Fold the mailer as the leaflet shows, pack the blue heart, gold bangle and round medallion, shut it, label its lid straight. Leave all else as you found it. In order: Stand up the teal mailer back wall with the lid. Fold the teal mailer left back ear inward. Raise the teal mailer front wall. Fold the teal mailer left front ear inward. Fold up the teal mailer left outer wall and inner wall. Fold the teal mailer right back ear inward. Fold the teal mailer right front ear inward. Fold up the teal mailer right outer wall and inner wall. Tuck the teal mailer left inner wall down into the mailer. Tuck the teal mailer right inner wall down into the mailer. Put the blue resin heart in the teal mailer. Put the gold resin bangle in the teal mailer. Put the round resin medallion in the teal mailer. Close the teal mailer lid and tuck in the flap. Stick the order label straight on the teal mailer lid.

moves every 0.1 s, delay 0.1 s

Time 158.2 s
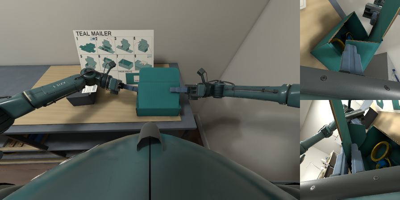C552 R521593336400500500500568573008e613550287 L485600341592538500526436427000e389567283 E500552

L482457504483483522500e483438506
L491453503481481523500
L504452503481482523500
L523460503483483521500
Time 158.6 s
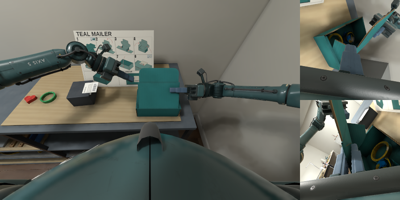C552 R521594336400501500501568573008e613550287 L480583342575565508560435454000e384545286 E500552

L544475502485484519500
L559490501487486517500
L565498501488488515500
L565502501489489513500e577477529
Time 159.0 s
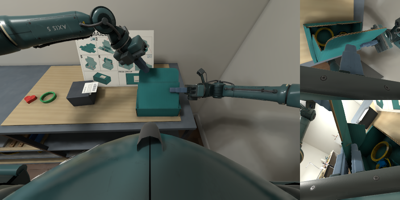C552 R521594336400501500501568573008e613550287 L499574344553585506584449481000e402527301 E500552

L565504500489489513500
R500501501499500501500 L551509505492492510500
R500502502497500501500 L526519515496496504500
R499503502496500500500 L505528524
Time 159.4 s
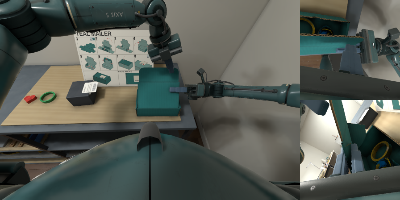C552 R520594336400500500500569573008e612550287 L522577346537593500593463499000e433520311 E500552

R499503502496500500500 L498532526
R500501501497499501500 L500534520501500500500
R501501500498499501500 L500535510
R500501500497499501500 L498534498
